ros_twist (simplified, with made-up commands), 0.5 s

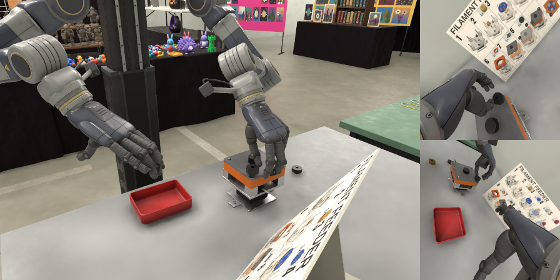R 438 -219 168, 0 0 -100, 73 68 0, 96, tips 15 -36 106, 21 130 107, 4 131 108, -13 131 105, -30 124 85. L 538 59 131, 1 1 -100, -100 -1 -1, 24, tips 8 -34 121, 24 -72 125, 6 -73 125, -10 -40 66, -21 -39 59. Base. Camera 955 -348 472, -75 49 -44, 55 84 0

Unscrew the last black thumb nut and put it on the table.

right_twist: {linear: {x: 0.000, y: -0.002, z: -0.001}, angular: {x: 0.00, y: 0.00, z: 0.00}}
right_gripper: {position: 0.096}
right_thumb: {thumb_x: 0.000, thumb_y: 0.000, thumb_z: 0.000}
right_index: {index_x: 0.000, index_y: 0.000, index_z: 0.000}
right_middle: {middle_x: 0.000, middle_y: 0.000, middle_z: 0.000}
right_ring: {ring_x: 0.000, ring_y: 0.000, ring_z: 0.000}
right_little: {little_x: 0.000, little_y: 0.000, little_z: 0.000}
left_twist: {linear: {x: -0.019, y: -0.007, z: -0.003}, angular: {x: 0.00, y: 0.00, z: 0.00}}
left_gripper: {position: 0.040}
left_thumb: {thumb_x: 0.009, thumb_y: 0.014, thumb_z: 0.002}
left_index: {index_x: 0.000, index_y: 0.000, index_z: 0.000}
left_middle: {middle_x: 0.000, middle_y: 0.000, middle_z: 0.000}
left_ring: {ring_x: 0.000, ring_y: 0.000, ring_z: 0.000}
left_little: {little_x: 0.000, little_y: 0.000, little_z: 0.000}
cmd_vel: {linear: {x: -0.001, y: 0.000}, angular: {z: -0.002}}
